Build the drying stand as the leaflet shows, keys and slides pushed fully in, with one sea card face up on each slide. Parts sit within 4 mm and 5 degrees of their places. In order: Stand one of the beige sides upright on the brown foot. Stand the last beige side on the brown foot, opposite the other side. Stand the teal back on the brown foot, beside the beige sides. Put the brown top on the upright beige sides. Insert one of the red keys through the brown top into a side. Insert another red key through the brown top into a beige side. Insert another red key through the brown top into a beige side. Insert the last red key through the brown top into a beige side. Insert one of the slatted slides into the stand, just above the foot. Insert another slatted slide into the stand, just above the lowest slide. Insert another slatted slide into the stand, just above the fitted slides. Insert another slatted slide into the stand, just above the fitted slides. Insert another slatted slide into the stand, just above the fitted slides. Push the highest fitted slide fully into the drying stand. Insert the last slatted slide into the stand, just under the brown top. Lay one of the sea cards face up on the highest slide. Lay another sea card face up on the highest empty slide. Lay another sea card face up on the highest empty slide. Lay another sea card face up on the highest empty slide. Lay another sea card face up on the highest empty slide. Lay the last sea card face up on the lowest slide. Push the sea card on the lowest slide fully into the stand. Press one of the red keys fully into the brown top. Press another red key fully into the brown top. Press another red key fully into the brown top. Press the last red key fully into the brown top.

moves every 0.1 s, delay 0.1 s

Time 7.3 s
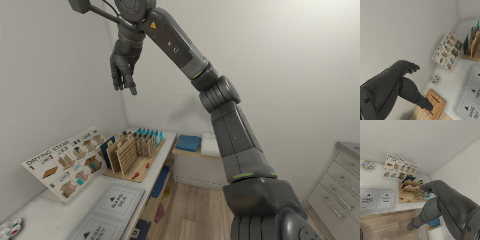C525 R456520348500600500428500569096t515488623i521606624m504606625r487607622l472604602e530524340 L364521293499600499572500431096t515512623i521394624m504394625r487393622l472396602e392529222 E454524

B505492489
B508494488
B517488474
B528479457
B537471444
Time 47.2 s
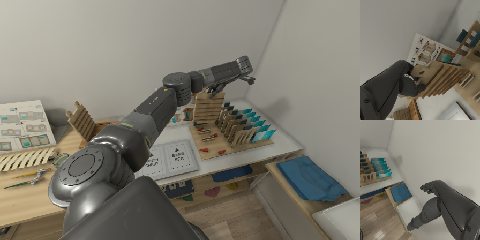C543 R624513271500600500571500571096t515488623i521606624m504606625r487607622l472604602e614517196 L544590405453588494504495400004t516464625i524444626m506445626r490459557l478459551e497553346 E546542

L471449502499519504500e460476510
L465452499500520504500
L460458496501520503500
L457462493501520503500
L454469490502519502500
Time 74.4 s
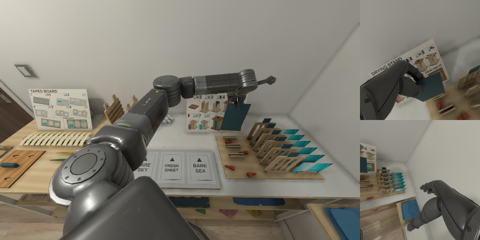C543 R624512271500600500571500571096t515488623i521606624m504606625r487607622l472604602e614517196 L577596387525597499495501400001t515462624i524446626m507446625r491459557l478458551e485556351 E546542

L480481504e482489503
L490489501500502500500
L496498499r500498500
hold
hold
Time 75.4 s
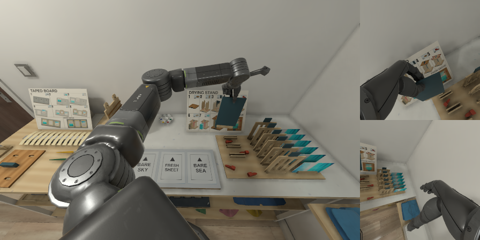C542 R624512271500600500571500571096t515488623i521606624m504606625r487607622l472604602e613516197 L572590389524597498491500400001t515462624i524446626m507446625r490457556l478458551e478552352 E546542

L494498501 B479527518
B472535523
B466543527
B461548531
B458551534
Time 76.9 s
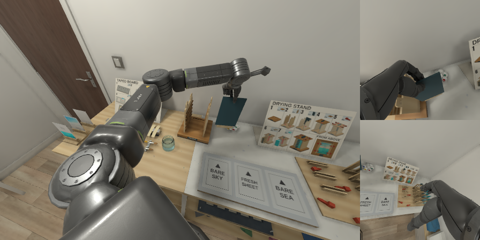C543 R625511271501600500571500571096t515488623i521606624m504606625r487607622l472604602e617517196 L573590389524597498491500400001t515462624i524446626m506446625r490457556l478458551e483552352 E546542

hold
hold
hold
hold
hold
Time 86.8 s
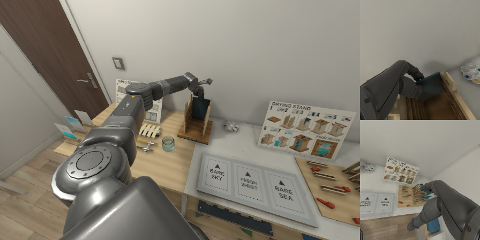C543 R624513271500600500571500571096t515488623i521606624m504606625r487607622l472604602e615517196 L537617430526597496470504405004t515464624i524445626m506444625r490457556l478460552e461565353 E546542

Lt500504500i500496500m500496500
Lt500510500i500490500m500490500r500502504l500500502
Lt500507500r500501504
Lr500502506l501501505
Lr500500504l501500503
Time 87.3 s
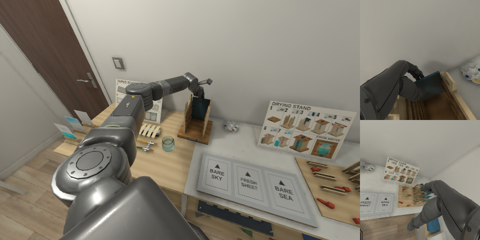C543 R624513271500600500571500571096t515488623i521606624m504606625r487607622l472604602e615517196 L537617430525597496470504405023t515472624i524435626m507434625r490458561l478460555e460565353 E546542

Lr500500502l500500503
L500494499t500504500i500496500m500496500r500500502l500500502
L500485498t500510500i500490500m500490500
L499474498500500501500t500513500i500487500m500488500
L498467498500499502500r500501501l501500501
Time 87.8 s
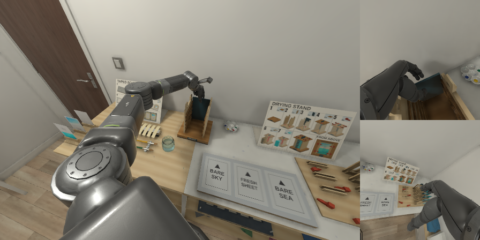C543 R624513271500600500571500571096t515488623i521606624m504606625r487607622l472604602e615517196 L537614429525597496470504405035t515478624i524428626m507428625r490458564l478461559e460564353 E546542

L495464498501498506500r500501501
L490463496501497511500
L481465491501496515500r500501501
L470467485502495517500e488478499
L459473481503495516500r500500501e474482497
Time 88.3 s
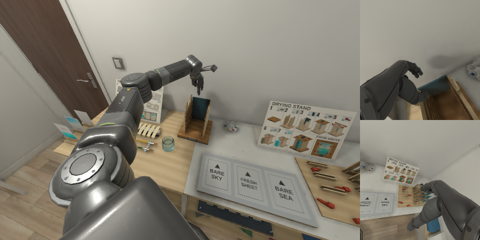C543 R624513271500600500571500571096t515488623i521606624m504606625r487607622l472604602e615517196 L528595427506600499475501403050t515486624i524420626m507421625r490460566l479461559e458554353 E546542

L453481477503496514500e464488494
L450491475502497512500
L449499474502498510500
L449504475502499508500
L449509475501500508500
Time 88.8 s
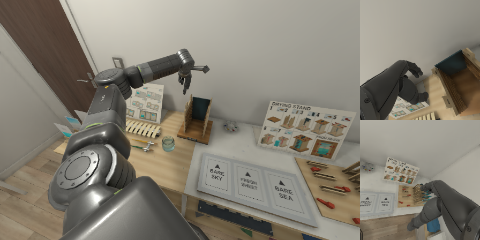C543 R624513271500600500571500571096t515488623i521606624m504606625r487607622l472604602e615517196 L506591416487599504480502402050t515486624i524420626m507421625r490460566l479461559e442551350 E546542

L449512475501500507500
L450513476501500506500
L450515477501500505500
L450517478500500504500
L450518478500500504500
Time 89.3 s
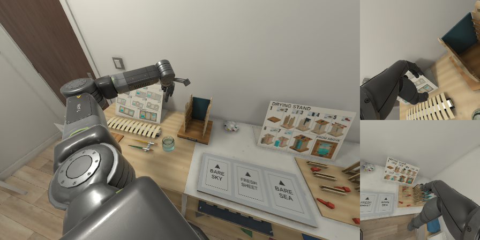C542 R624513271500600500571500571096t515488623i521606624m504606625r487607622l472604602e615517196 L477599404477597507480502402050t515486624i524420626m507421625r490460566l479461559e415556336 E546542

L451519479500500504500
L451520480500500504500
Re500499500 L452521481500500504500e469506464
L451522482500501504500
L452523483500501503500
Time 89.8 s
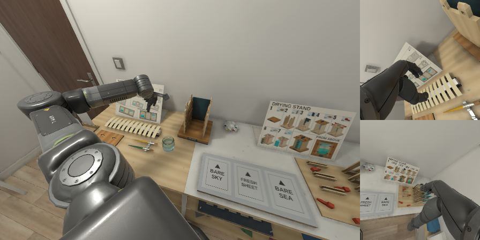C542 R625513271500600500571500571096t515488623i521606624m504606625r487607622l472604602e616517196 L452610394470595508479501402050t515486624i524420626m507421625r490460566l479461559e398559318 E546542

L451524483500500503500
L452523484501500503500
L452523485500501503500e484501464
L452524486500501503500e486502465
L452525487500501503500e489500469
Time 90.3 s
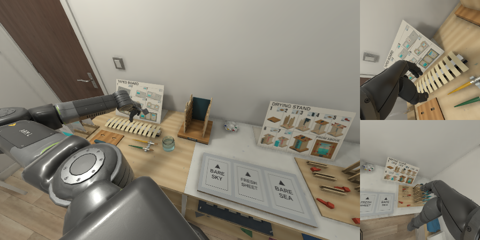C542 R625513271500600500571500571096t515488623i521606624m504606625r487607622l472604602e616517196 L426623387465593508478500402050t515486624i524420626m507421625r490460566l479461559e389559300 E546542

L452525487500501503500e492498472
L452525487500501503500e493498474
L452525487501501503500e493498476
L452525488501501503500e495500480
L451524488501501503500e496501484
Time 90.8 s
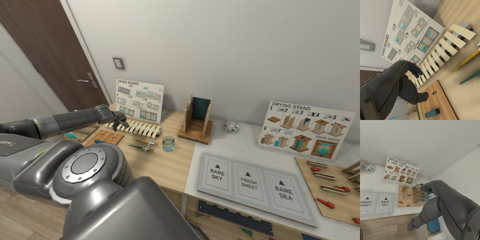C542 R625513271500600500571500571096t515488623i521606624m504606625r487607622l472604602e616517196 L404635381461592509476500403050t515486624i524420626m507421625r490460566l479461559e386558289 E546542

L452524489500501503500e497502488
L452524489500502503500
L454524491501502503500
L455522491502502503500
L463518493502502502500
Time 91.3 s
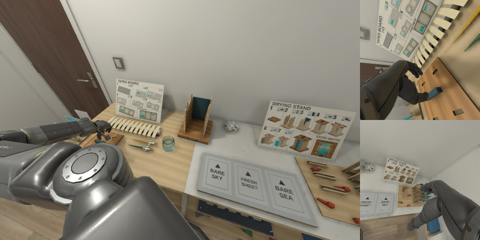C542 R624512271500600500571500571096t515488623i521606624m504606625r487607622l472604602e616517197 L378647375457590511474499404050t515486624i524420626m507421625r490460566l479461559e385559283 E546542

L472513494501501502500
L484507497
L494502499
hold
L502498500
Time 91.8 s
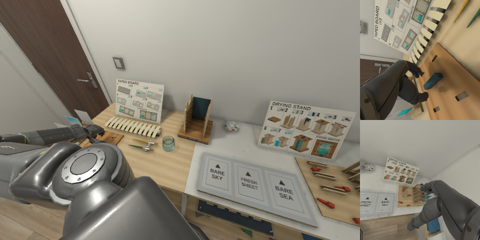C542 R625512271500600500571500571096t515488623i521606624m504606625r487607622l472604602e616517197 L367653373455589513472500404050t515486624i524420626m507421625r490460566l479461559e385560284 E546542

hold
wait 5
L503499501
L503499502
hold
hold
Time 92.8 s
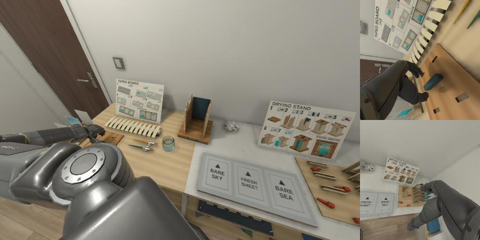C542 R625512271500600500571500571096t515488623i521606624m504606625r487607622l472604602e616517197 L368653374455589513472500404050t515486624i524420626m507421625r490460566l479461559e385561284 E546542

hold
L503503499500501501500t500495500i500505500m500505500
L505509499
L505517499t500495500i500506500m500505500
L503521500t500496500i500506500m500505500
L502519500t500496500i500506500m500505500
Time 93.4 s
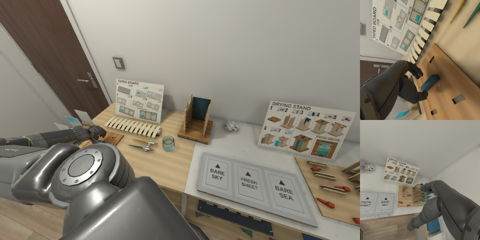C542 R625512271500600500571500571096t515488623i521606624m504606625r487607622l472604602e616517197 L369657374455588513472500404041t515482624i524425626m507426625r490460566l479461559e385565283 E546542

L502512500t500496500i500506500m500505500
L501505499t500496500i500506500m500505500
Lt500496500i500506500m500505500
L501499500t500496500i500506500m500505500
Lt500496500i500507500m500506500
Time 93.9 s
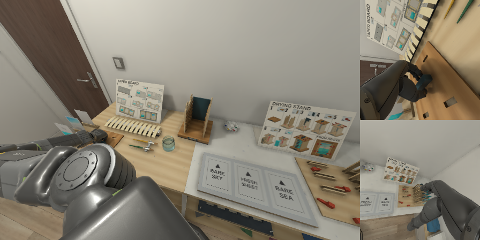C542 R625512271500600500571500571096t515488623i521606624m504606625r487607622l472604602e616517196 L369663373455588513472500404027t515476624i524435626m507433626r490460566l479461559e386571283 E546542

Lt500495500i500507500m500506500
Lt500495500i500507500m500506500
Lt500495500i500502499m500506500
Lt500500499m500503500
L501499499t500494498i499506498m500503498r500500499
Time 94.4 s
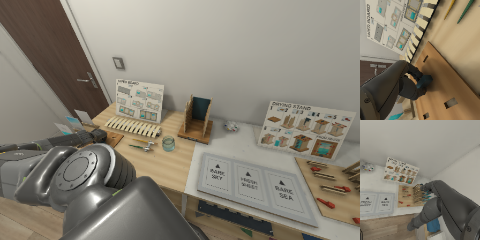C542 R625512271500600500571500571096t515488623i521606624m504606625r487607622l472604602e616517196 L369663374455588513472500404015t515471625i524441627m507441626r490460566l479461559e386571284 E546542

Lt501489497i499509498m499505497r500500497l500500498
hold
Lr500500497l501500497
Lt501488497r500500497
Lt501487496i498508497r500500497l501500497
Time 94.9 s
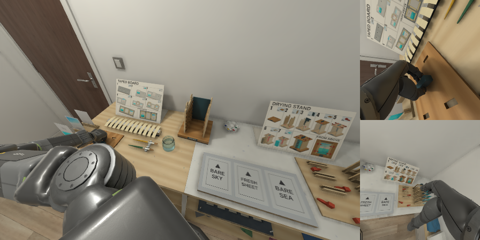C542 R625512271500600500571500571096t515488623i521606624m504606625r487607622l472604602e616517197 L369663374455588513472500404014t515471624i525443626m506442625r490460563l479461557e386571284 E546542

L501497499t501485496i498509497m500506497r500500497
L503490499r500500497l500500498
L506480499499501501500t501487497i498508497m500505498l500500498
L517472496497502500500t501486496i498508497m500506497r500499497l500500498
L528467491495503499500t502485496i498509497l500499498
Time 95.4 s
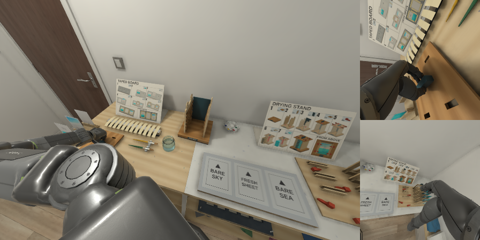C542 R625512271500600500571500571096t515488623i521606624m504606625r487607622l472604602e616517196 L370658373454588513471499404013t515471624i524443626m506442625r491460559l479461553e386567283 E546542

L538465489494504499500i498508497
L543463488494504499500r499499499e500464497
L546463489493505499500i498509497m499503499l500499499
L546463491493505499500
L547466492493506499500t501486496r500499499l500499499
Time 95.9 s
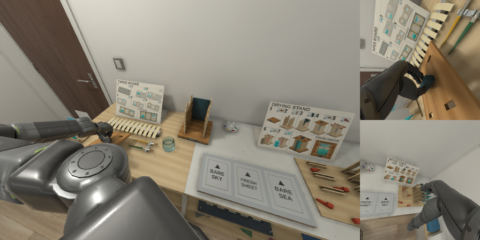C542 R625514271500600500571500571096t515488623i521606624m504606625r487607622l472604602e616518196 L392640367457590506463489408012t516470624i525442626m506443625r490459557l479459551e385546282 E546542

L547464494493506499500
L548464495494506499500i497511496m500504498r500498499e507474506
L548465496494507499500e507481507
L548466498495507499500
L548466499495507499500
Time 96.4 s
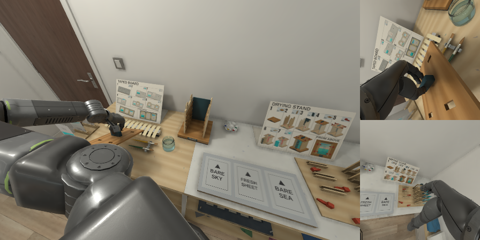C542 R625513271500600500571500571096t515488623i521606624m504606625r487607622l472604602e616517196 L414624364459591501453480414012t515469624i524442626m506443625r490457556l478459551e388535285 E546542

L549467501495508499500
L550467502495509499500
L549468504496508499500
L549468506496508499500e505508526
L550469507497509499500
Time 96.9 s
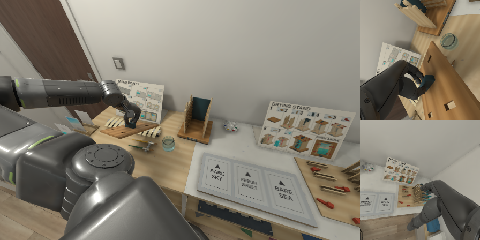C542 R624513271500600500571500571096t515488623i521606624m504606625r487607622l472604602e616517196 L438608365460592500442475423012t515469624i524442626m506443625r490457556l478459551e391531293 E546542

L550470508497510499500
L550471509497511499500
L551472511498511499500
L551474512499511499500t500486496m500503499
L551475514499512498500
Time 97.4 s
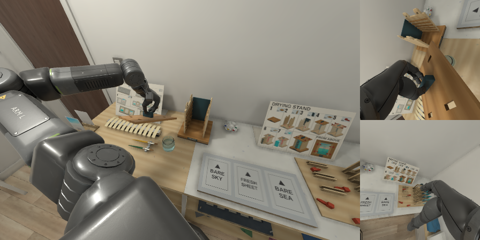C542 R624513271500600500571500571096t515488623i521606624m504606625r487607622l472604602e616517196 L466593371463593504427473438012t515469624i524442626m506443625r490457556l478459551e399541316 E546542

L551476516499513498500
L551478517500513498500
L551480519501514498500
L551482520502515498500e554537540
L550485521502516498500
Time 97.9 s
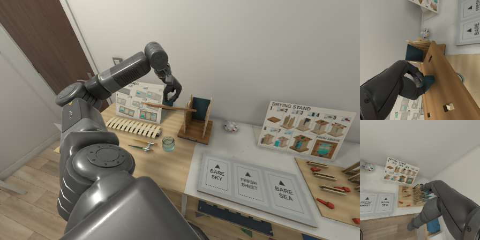C543 R625513271500600500571500571096t515488623i521606624m504606625r487607622l472604602e616517196 L492583381468594512413476457012t514469624i524442626m506443625r490457556l478459551e421562340 E546542

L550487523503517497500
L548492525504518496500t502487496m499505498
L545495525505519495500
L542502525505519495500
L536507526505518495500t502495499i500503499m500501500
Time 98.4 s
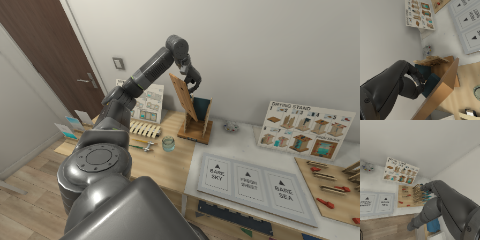C542 R624513271500600500571500571096t515488623i521606624m504606625r487607622l472604602e615517196 L514579394479595525403483483000t515460621i522450623m506448623r490457556l478459551e441568349 E546542

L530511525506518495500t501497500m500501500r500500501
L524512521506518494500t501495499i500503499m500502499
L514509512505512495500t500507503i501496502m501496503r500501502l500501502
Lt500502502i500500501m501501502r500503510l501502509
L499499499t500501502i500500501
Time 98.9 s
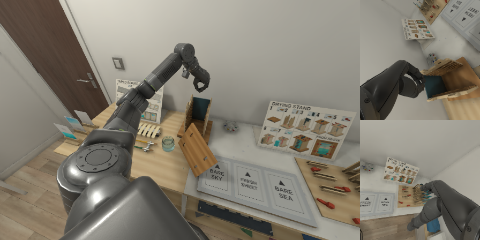C543 R624513271500600500571500571096t515488623i521606624m504606625r487607622l472604602e615517196 L527584405495593536401491509000t515461623i524448625m506447624r490457557l478459552e452571351 E546542

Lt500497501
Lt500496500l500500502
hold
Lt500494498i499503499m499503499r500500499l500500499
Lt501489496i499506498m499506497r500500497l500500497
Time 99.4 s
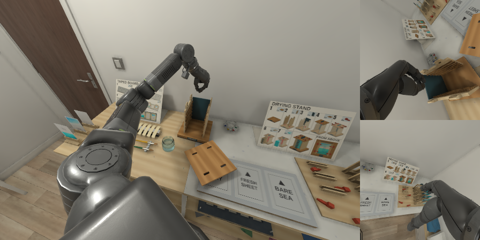C543 R624513271500600500571500571096t515488623i521606624m504606625r487607622l472604602e615517196 L527584405495593536401491508000t515460624i524449625m507449625r490460566l479461560e452571351 E546542

Lt501486494i498508497m499507496l501500497
Lt501495498i499503499m500503499r500500497
L500499497t500498500i499501500m500501500r500500498l501500498
L502501491501502502500t500503501i500496501m501496501r500500499l500500499
L505505482502505504500t500512501i502487501m500487501r500500502l500500501
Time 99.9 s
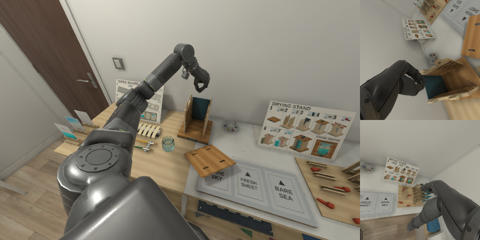C543 R624513271500600500571500571096t515488623i521606624m504606625r487607622l472604602e615517196 L527584404494593537401490509000t515459624i523449626m506450625r490460562l479461556e452572351 E546542

L508511470504508507500t500519500i502481500m500480500r500499503
L511516461505510509500i500484500m500482500
L513522455506512511500i499488500m500488500r500500502l500500502
L514526452507513512500i499494500
L516530451507514512500t500502500l500500502
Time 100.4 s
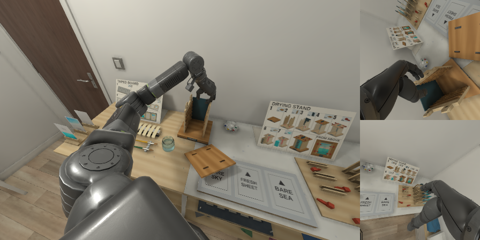C542 R624513271500600500571500571096t515488623i521606624m504606625r487607622l472604602e615517196 L532592388488588546406475523033t515477624i524430626m506429625r490460565l479461558e451574350 E546542

L516530453506513512500
L516531453506513512500
L515530452507514512500
L515529451508514512500
L514527450508513513500
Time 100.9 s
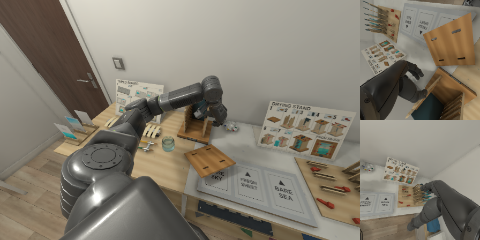C542 R624513271500600500571500571096t515488623i521606624m504606625r487607622l472604602e615517196 L541609362482577562424450541036t515479624i524428626m506428626r490460566l479461560e460582350 E546542

L514525449508513513500
L513524448508513512500
L511523447508512512500e539510492
L510522447508512513500e543500493
L509522448508512513500e546490494
